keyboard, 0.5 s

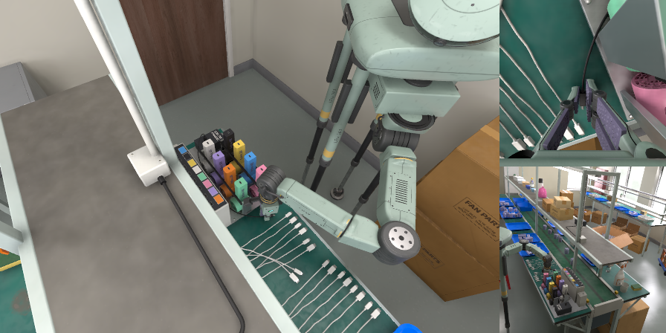R 66 909 414, 0 100 0, -16 0 99, 10. Base. Camera 928, 0 82 57, 100 0 0

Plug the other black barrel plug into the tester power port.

> a10 r94 s8 k1 q2 j3 x10
